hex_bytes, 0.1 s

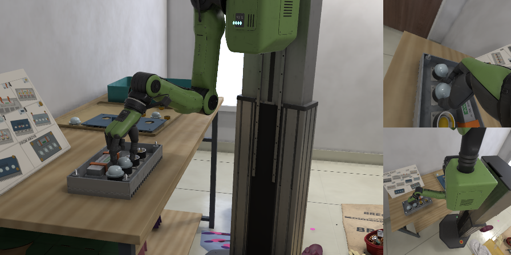R -181 403 1034, 0 100 0, -64 0 -77, 26, tips 15 18 124, 15 76 126, 6 43 67, -10 42 59. Base. Camera 461, 0 28 96, 100 -2 0

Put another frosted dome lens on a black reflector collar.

8007FE7A2800800800BAE8008008008008008008008018108017F3836800800800
